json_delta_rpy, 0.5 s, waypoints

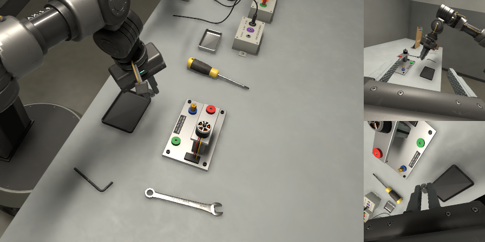R 570 -149 957, 25 21 -94, -69 -65 -33, 15. L 533 154 1069, 13 -99 -7, -99 -13 -4, 110. Camera 699 -660 1554, -5 60 -80, 97 21 10

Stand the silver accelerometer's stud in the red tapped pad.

{"right": {"position": {"x": 66.4, "y": -5.2, "z": 21.1}, "rotation": {"roll": -16.8, "pitch": -21.6, "yaw": 24.3}, "grip": 0.07}, "left": {"position": {"x": 0.0, "y": -0.4, "z": 0.1}}}
